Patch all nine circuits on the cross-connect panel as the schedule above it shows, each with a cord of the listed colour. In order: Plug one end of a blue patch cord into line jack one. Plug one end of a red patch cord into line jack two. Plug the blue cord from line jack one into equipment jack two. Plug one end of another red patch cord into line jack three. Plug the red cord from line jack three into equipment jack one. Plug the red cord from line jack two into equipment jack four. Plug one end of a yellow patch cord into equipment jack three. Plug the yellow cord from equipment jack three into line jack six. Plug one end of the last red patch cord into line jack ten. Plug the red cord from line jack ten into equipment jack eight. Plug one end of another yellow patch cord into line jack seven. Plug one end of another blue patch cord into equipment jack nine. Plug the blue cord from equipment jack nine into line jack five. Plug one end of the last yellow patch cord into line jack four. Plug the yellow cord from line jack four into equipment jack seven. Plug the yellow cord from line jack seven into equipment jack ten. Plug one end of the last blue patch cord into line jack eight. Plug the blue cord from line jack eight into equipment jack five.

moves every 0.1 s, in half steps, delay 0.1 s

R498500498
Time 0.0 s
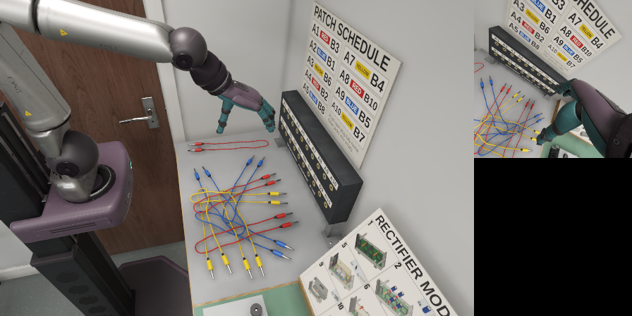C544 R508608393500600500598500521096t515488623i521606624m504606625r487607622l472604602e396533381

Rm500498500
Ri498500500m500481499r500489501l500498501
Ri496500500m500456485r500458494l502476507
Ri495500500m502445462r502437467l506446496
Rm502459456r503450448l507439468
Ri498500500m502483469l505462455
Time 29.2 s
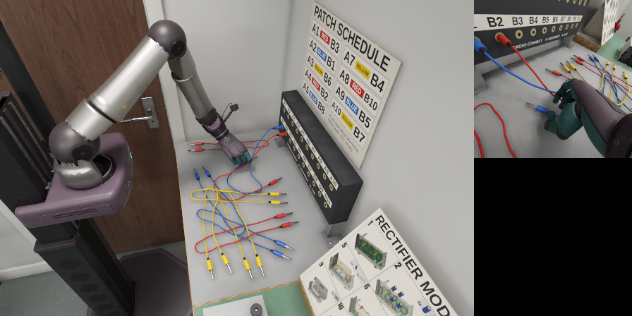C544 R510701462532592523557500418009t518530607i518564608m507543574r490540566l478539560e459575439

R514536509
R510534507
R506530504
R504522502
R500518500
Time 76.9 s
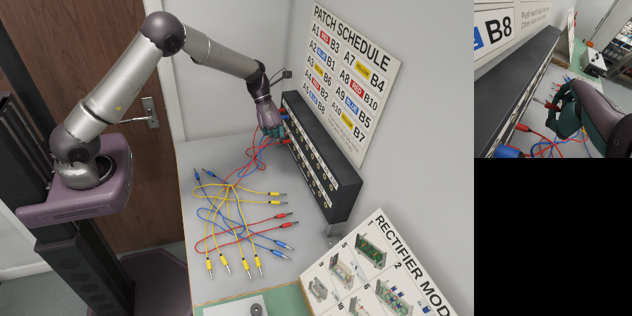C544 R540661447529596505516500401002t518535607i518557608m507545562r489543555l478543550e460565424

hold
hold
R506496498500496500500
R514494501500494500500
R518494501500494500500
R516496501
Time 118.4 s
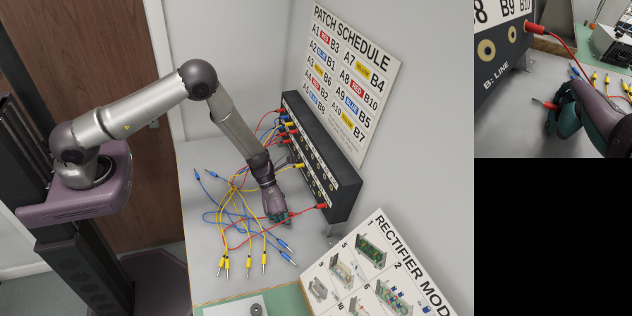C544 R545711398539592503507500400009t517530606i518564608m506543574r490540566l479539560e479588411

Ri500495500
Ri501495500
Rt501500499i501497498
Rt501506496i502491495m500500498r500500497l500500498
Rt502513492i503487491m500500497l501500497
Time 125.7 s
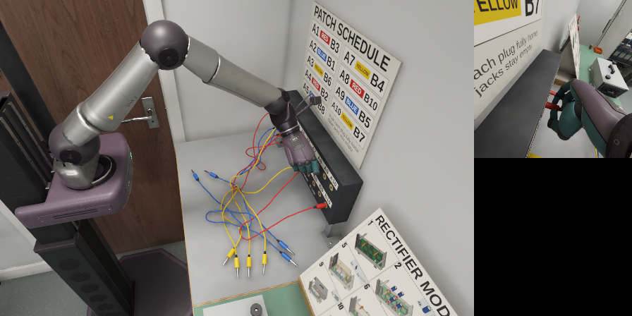C544 R560660406540591507518499402003t514535606i518560609m506545563r490543556l478542551e466563403

R463454484502514500500m500500501r500500501l500500501
R451462473502528500500t502499501m500499505r500498504l501498503
R442484461502546502500m500498507r500499503l500499503
R435504450502560504500t502499500m500499507r500498506l501498505
R433526442502570504500m500500506r500500504e513516511
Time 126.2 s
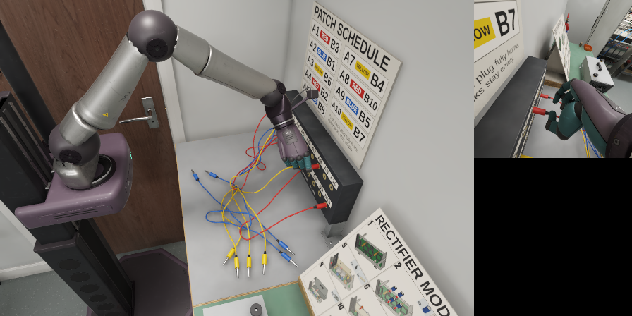C544 R553654403540591502505500400008t516531606i518563608m506543567r490541559l478540554e461557402

R434540438502578504500r500500504l500500503
R440550438504582504500m500500503r500500502l500500502
R444554439504584502500r500500502
R450558439504584502500r500500502l501500501
R452560439504582502500l501500501
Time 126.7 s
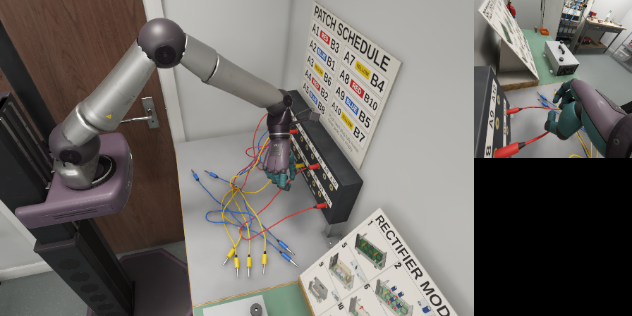C544 R540662390534593483451502413008t517530606i518563608m506543574r490541564l478539558e466563403

R453564441504582502500r500499501
R454566439506582500500e545562443
R454570439506582500500e541566414
R454572435506580500500e537570390
R456576435504576500500e529576382
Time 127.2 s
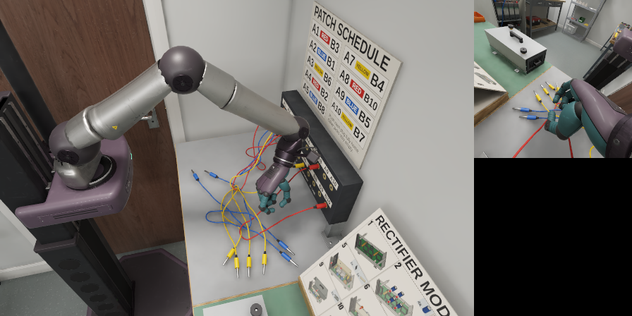C544 R531675377519593470411504455008t517530606i518563608m506543574r490540566l479539559e475575394

R461578440504568498500e520572397
R471578448504552498500e515572413
R482578459502538498500e514572435
R492574467
R498566474500510498500
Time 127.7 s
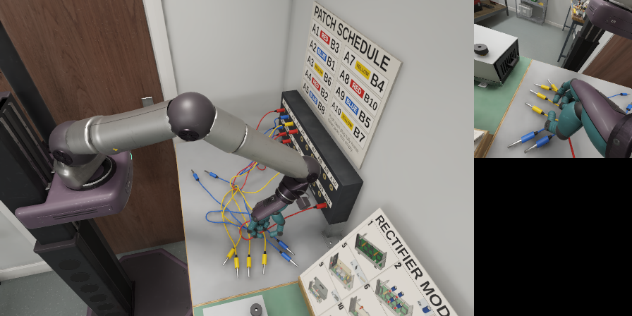C544 R523692364505594467400505499008t517530606i518563608m506543574r490540566l479539559e480589374

R499544482
R498522492
hold
hold
hold
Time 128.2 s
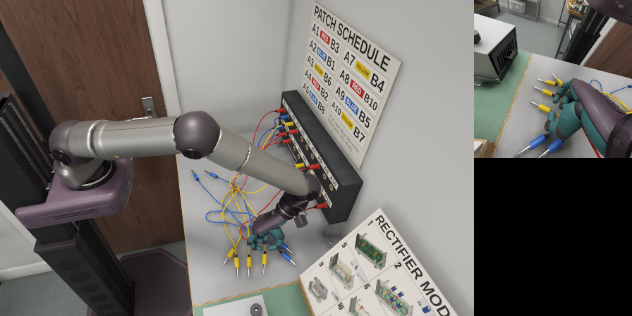C544 R523701361504594467400506504008t517530606i518563608m506543574r490540566l479539559e481597370

hold
hold
R498498502
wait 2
R496512498504504504500
R494524494508506506500
R495536490510510509500e503552476
R495536488510510507500e504556470
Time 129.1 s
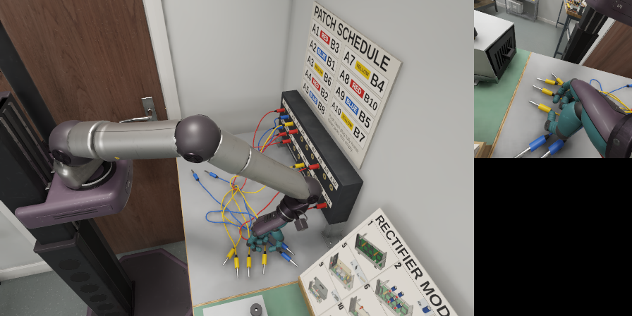C544 R523703361501595469400503506008t517530606i518563608m506543574r490540566l479539559e482599370

R495534490e502548474
R494530492504504502500e503538486
R496524496
R498518498
hold
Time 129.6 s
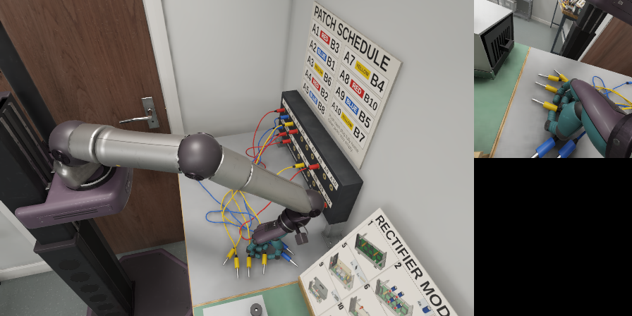C544 R522710359497596473401500510008t517530606i518563608m506543574r490540566l479539559e482608366

hold
hold
Rt500504500i500495500
hold
R498500500i500495500
Ri501495500
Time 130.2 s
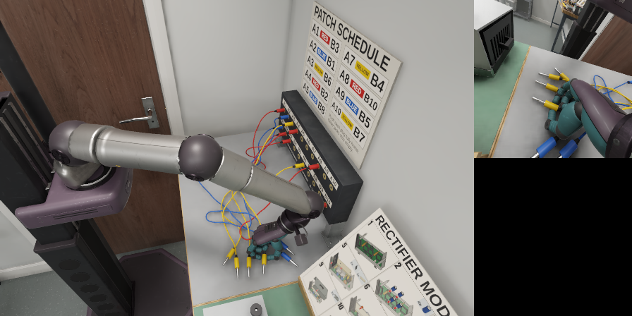C544 R522711359497596473401500510004t517532606i518560608m506543574r490540566l479539559e483609366

Ri501497498
Rt501508496i502491495m500500498r500501498l500500498
Rt502514492i503487491m500500497r500500497
Rt502515492i502486492m500500497r500500497l501500497
R498494502t501512495i502489495m500500497r500500497
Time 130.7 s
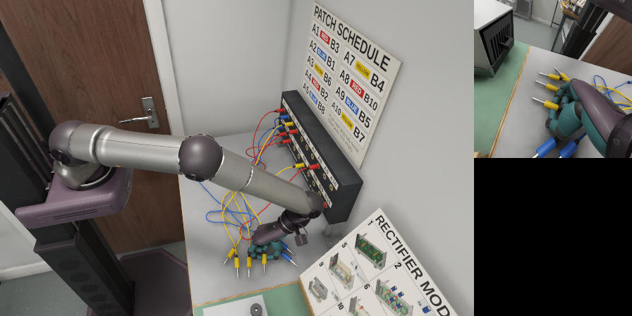C544 R522711359497596473401500510001t518534605i519557607m506543572r490540564l479539558e483609366

R498476506t501510496m500500497r500500497l501501498
R495452512t501508497i500491496m500500497r500500497l500500498
R495422520t501506497i501493496m500500497r500500497l500500498
R492400528500498500500m500500497l500500498
R492398528500496500500m500500497r500501497l500501498
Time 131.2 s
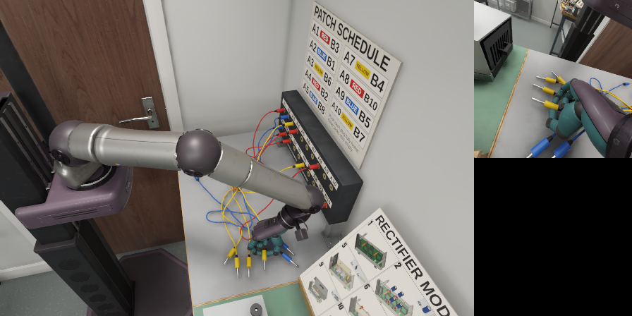C544 R522705361497596473401500510001t517534606i518557608m506543568r490540560l479540554e482604365

R490408527498490500500i501493497m500500497l500501498
R488424533498476498500
R484438541496460498500t501508496i501492496m500501498r500501499l500501499
R479450551494446496500t502509496i502490495l500501499
R477460559494434494500t502511495i503489494m500502499r500501499
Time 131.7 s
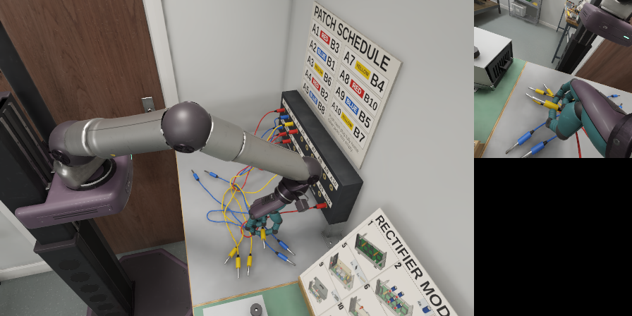C544 R520687367502596472400501498002t517534606i518558608m507544563r490541557l478541552e478587368

R476468561494428494500t501510495i502490494r499501499
R476474561494424492500t501507497i500493496
R477480559494424492500r500501499
R477482557497424490500
R477482555499424490500
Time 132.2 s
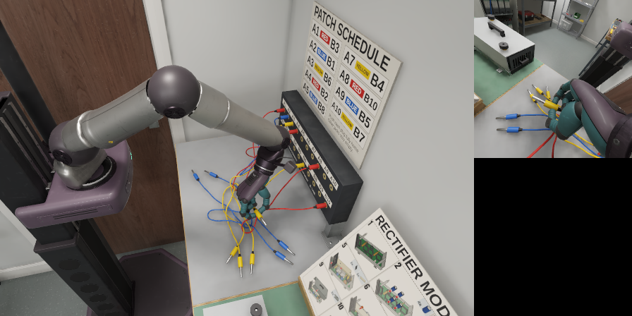C544 R517680379521594473414505450003t518534606i519557608m507545562r490542556l478542551e472573376

R477482553501424490500t501510495i502491495
R479484553501424490500t500507496i501493496
R481486555503424490500t500509495i501492495
R483486555503424490500t501510495i501490495
R483486557505424490500t501512494i502489494
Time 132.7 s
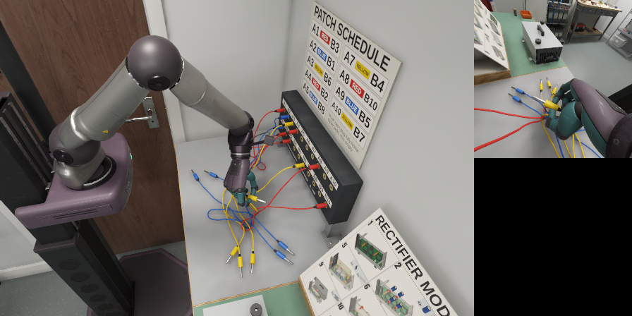C544 R513677391539592490454510412002t518534606i518557608m507545562r490543555l478542551e464561381

R489488557504426492500t502513493i503487493
R495492556504430492500t502515492i503486492
R507500549504440494500t502514493i503487492
R520506541504450494500t502509495i502491495
R538512530504466496500t501506497i501494497
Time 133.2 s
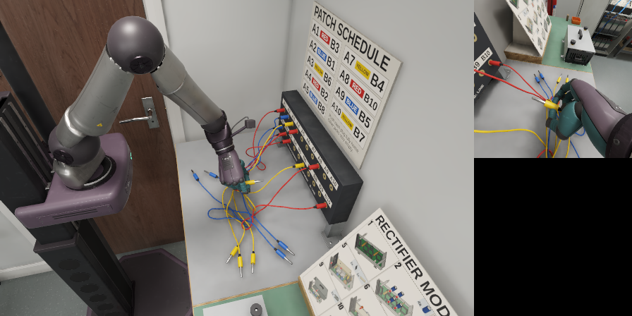C544 R512675404543589515504514401002t517535606i518557607m507545562r490543555l478542551e457554383

R557514523502478498500
R585516521
R607516524
R619516525
R617514523t502508496i502491495
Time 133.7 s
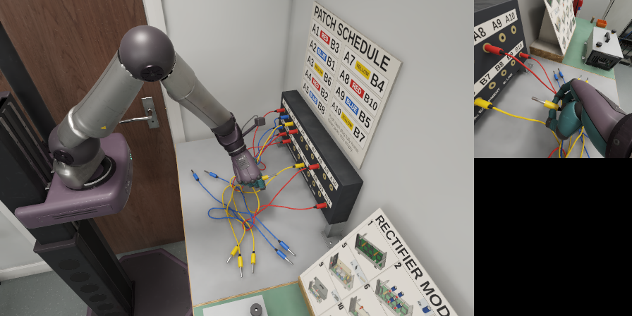C544 R525678411541588523521515403002t517534606i518558608m507545562r490543555l478542551e463560383

R599510518t501510495i502490494
R577508513t502512494i503488493
R546504509t502514493i503486492
R522500503t502510496i500490495
Rt502507497i496493497
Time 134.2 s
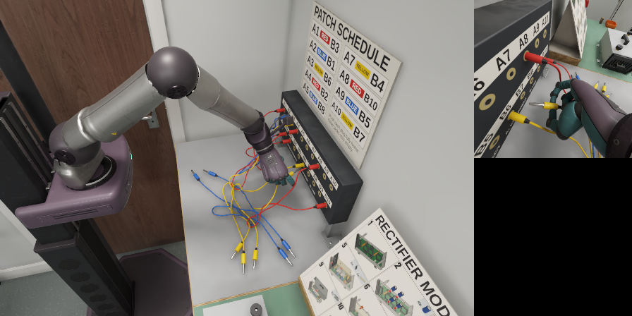C544 R545681415541588523521515403001t516535605i524556607m507545562r490543555l478542551e471570386

R500498498502500498500
Ri500492496
hold
hold
hold
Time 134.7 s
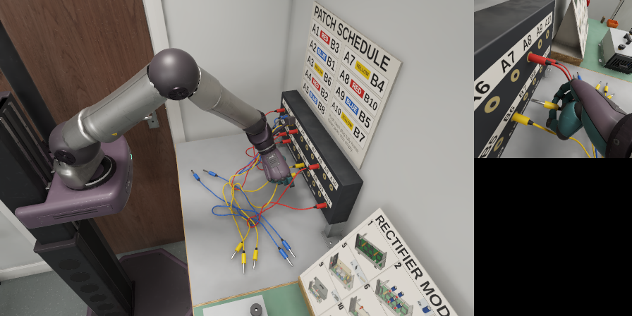C544 R546681415541588524521516404002t517534606i519557608m507545562r490543555l478542551e472570386

hold
hold
hold
R504500500498506506500
R510502503497512512500
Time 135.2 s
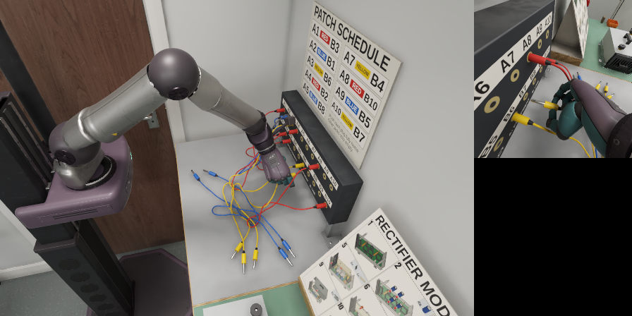C544 R546681415541588523521516404002t517534606i519557608m507545562r490543555l478542551e472570386

R514504503497516518500
R516506503497516518500
R514504503497512514500
R512500503
R510498503
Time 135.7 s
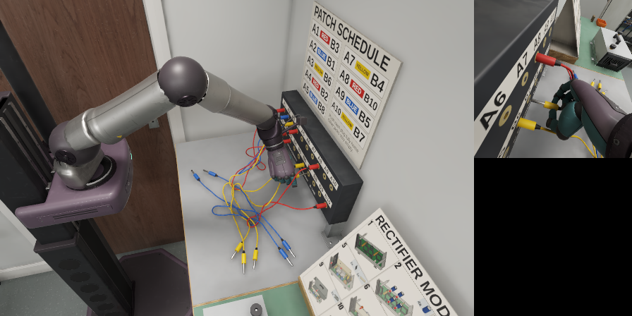C544 R549682415534593517510515402002t517534606i519557608m507545562r490543555l478542551e475575387

R510496501
R508498500
R508498500500500498500
R506496500501502490500
R504496502501502480500
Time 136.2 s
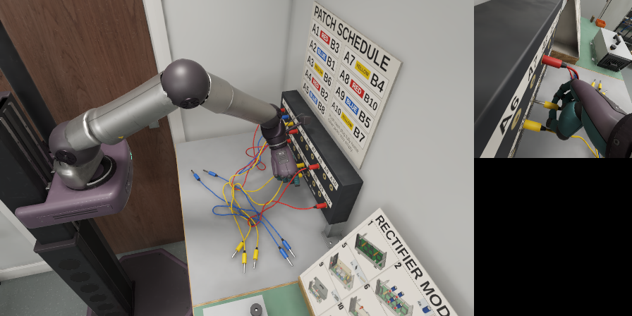C544 R551682416534593517509515402002t517534606i519557608m507545562r490543555l478542551e476577388

R508494502501502482500
R512496503
hold
Rt502509496i501490495
R504496500500500498500t503511495i502489494
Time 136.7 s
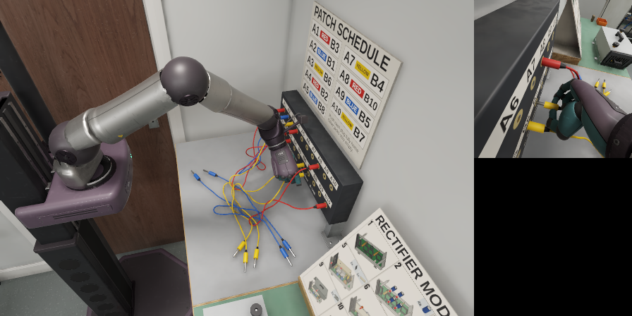C544 R553682416542589517509515402002t516535606i519557608m507545562r490543555l478542551e476576390

Rt503512494i502487493
Rt503514493i502486492
Rt503515492i499484490
Rt503517490i498483489
R504498504t505525483i502476481m500499501r500500501
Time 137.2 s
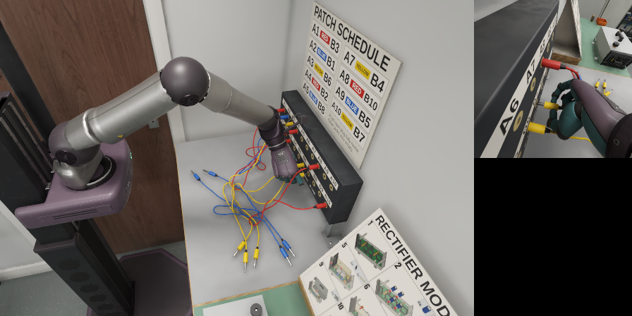C544 R553681416542589517509515401001t515535605i521557608m507545562r490543555l478542551e476576390

R506498502t507528481i505474478
R512496505t507527481i506473478r499500500
R520496505
R526494508m500501499
R530494508
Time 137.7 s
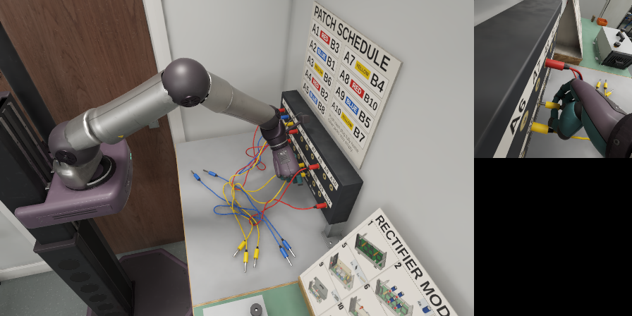C544 R555682417542589517509515401000t514537604i518558608m507544563r490543556l478542551e476577390

R532492508
R537490510
R535490510
R534490508
R526492506t511523485i507471477
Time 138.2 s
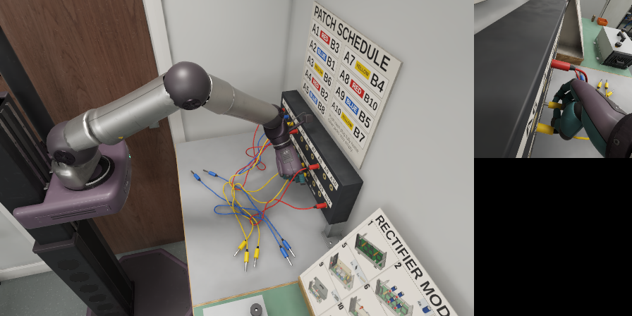C544 R557682417542589517508515401000t510540602i518559608m507546562r489543556l478542551e478580391

R516496503500498496500
R510498501500498494500
R506498500500498494500
R506498500500498496500
hold
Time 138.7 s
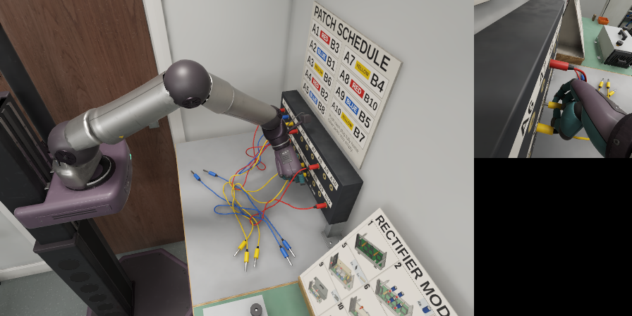C544 R557682417545588517509515402000t510539602i518559609m507546562r489543556l478542551e477579391

hold
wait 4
R504496498
R498496498t510518490i506476483m500500502r500500502l500499501
R488496495500496498500t507505499i502490493m500498506r500499504l501498505
R478494493500492498500t506494503i500502498m500497508r501498508
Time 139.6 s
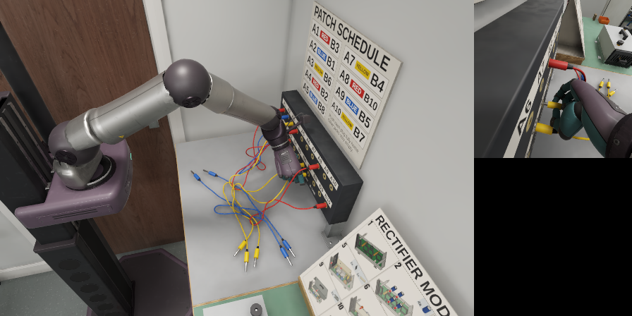C544 R557682417545588518509515402000t512539603i518558609m507545563r489542557l478541551e477578391

R465494490500488498500t506493503i500504498m500499506r501499505l501499507
R457494489498486500500t506493503i500504499m500500505r500499504
R464496492i500503500m500500503r500500502l500499503
Rt500499500i500501500m500500504r500500502l500500501
Rr500500502
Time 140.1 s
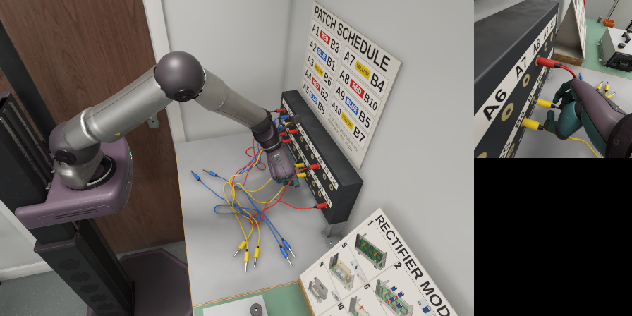C544 R550681416544587521517515403008t519530607i518563608m507543572r490541564l478539559e474573388

Ri500499500
Rt499501500
R496498498
Rt499505500i500495500
R498498498t500504500
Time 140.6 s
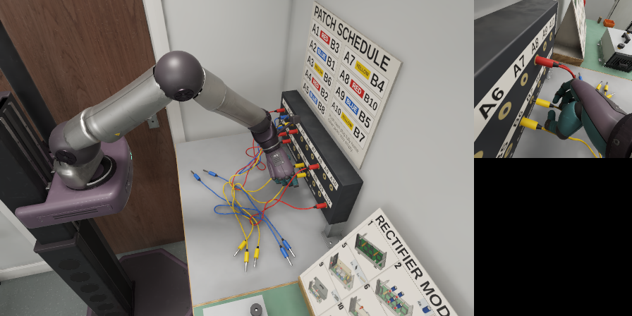C544 R550681416544588521517515403007t517531607i518563608m507543574r490540566l478539559e474573388

Ri500495500
Rt500502500i500495500
Ri500495500
Rt500497500i500498500
Rt501505496i501493496m500500499r500500499l500500499
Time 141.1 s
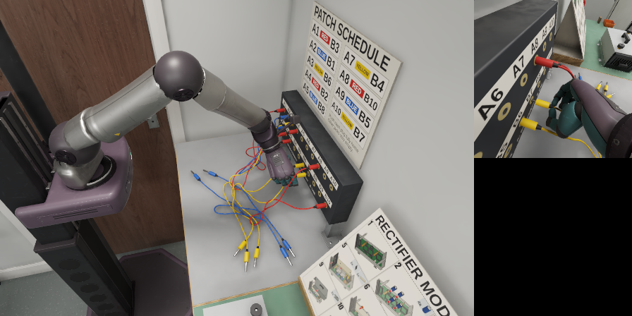C544 R550681416544588521517515403000t517536607i519555608m507543574r490540566l478539559e473572388

Rt503517489i504484488m500500497r500500497l501500497
Rt504526481i506477480
Rt504527480i506476479m500500497r500500497
R500498500t503523484i505478482m500500497r500500497l501500498
Rt503522486i505478484m500500497l501500498
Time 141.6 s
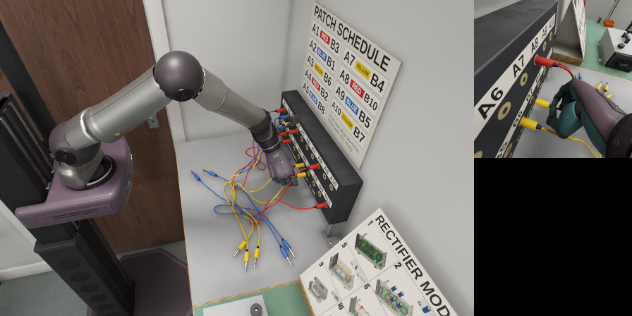C544 R550681416544588521517515403000t517539605i519554607m507543571r490540562l479539557e474573388

R508496500t505524482i506476481m500500497r500500497l500500498
R518496503t505526479i506474478m500500497l500500498
R526494506t506527478m500500497r500501497l500500498
R536492508t506527479m500500497l500501498
R539492510m500500497
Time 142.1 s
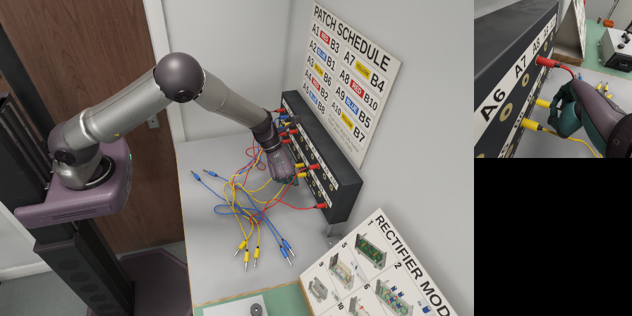C544 R551681416543588520516515402000t516540605i519554607m507544566r490541558l479540553e474574388

R541492512t506526479i507473477m500501498r499501498l500501499
R535490510
R533490510
R526492508t508525480m500501499r500502499l500501499
R514494503
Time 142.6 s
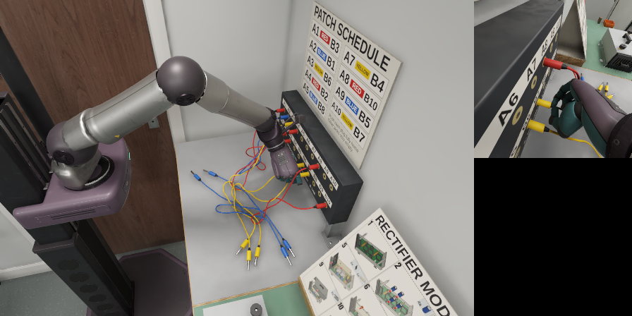C544 R554681417543588520516515402000t514541604i519555608m507544563r490542556l478541552e476576389

R504496500
R498496498
R496496498
hold
hold
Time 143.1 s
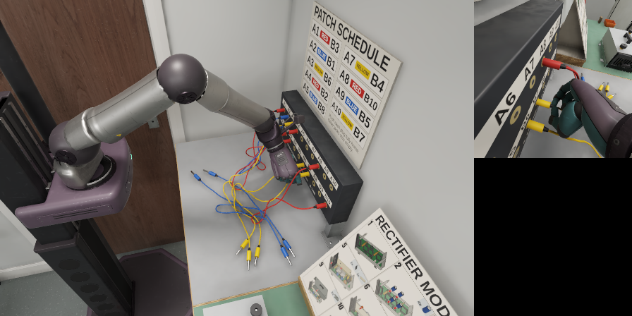C544 R553681416544588521516515402000t515541605i519554608m507545562r490543556l478542551e475574389

hold
Ri507473477
R500496498t506518488i505480485m500499503r500499502l500499501
R500494498t504503498i501495495m500498507r500497506l500499503
R498492496t503491502i499508500m499500508r500498507l501497506
R478484493t503489502i499510500m499500505l501498507
R453476487t502489502i499510501r500500502
R419462483t500495501i499505501m500500502r500500502
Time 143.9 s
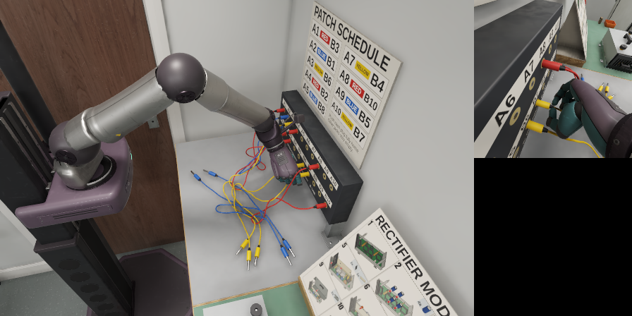C544 R553680416544588521517515403003t517534606i518560607m506544570r490541562l479539557e474573388

R397452478t500499500m500500502r500500502
R393450478t500502499m500500502r500500502l500500501
R401456476500502500500m500500502
R420470469500510502500m500500502r500499501
R440482458500522504500i500499499
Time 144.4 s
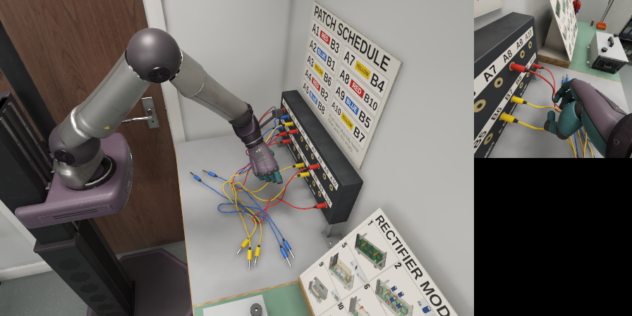C544 R534672412544587521517515403009t518530606i517565608m506544573r490541565l478539560e463559385

R461498442502538506500m500500501
R476510426502552508500
R487522413502566508500i500499500
R496528404501574510500
R500534402503580510500
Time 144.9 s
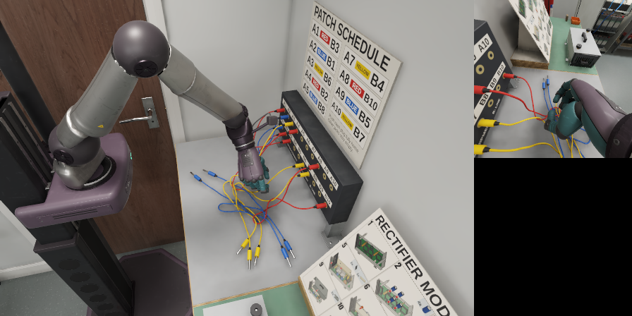C544 R526671399545589509489516402008t518531606i518565607m506544574r490540566l478539560e460557383

R504536402503580510500
R506538402504576508500
R507540408506570506500
R511548418506560504500
R516558433504548504500
